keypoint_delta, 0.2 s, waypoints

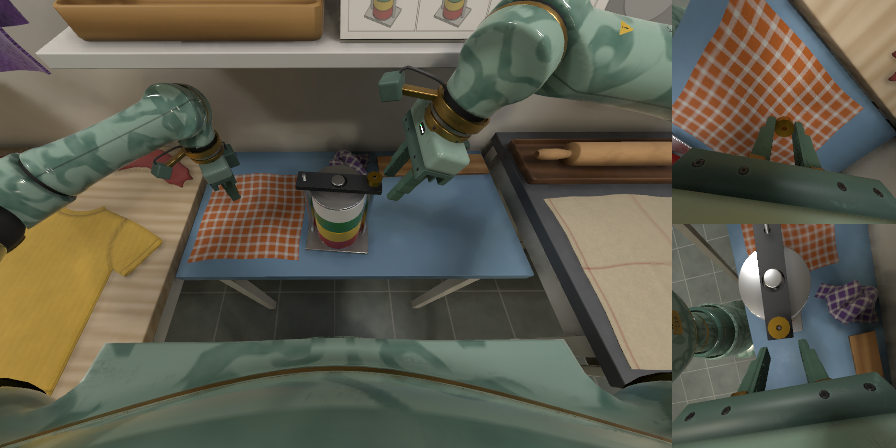R 98 299 247, -32 95 3, -2 -4 100, 40. L -251 437 334, 0 100 0, -50 0 87, 24. Base. Camera 504, 0 88 48, 100 0 0

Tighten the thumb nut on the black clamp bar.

R519511500469489500472489500 L515491460497500485502499514 B500500500
